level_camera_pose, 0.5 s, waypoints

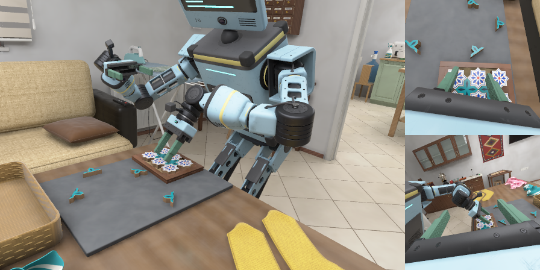R -223 159 989, 70 7 -71, -71 6 -70, 110. L -103 375 813, -50 80 -33, -53 2 85, 62. Base. Camera 442, 2 35 94, 100 -6 0
R444540497570507429429506430110 L474594453450580467447502585062 B500500500

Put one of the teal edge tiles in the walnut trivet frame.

L480594426449585489480501598062
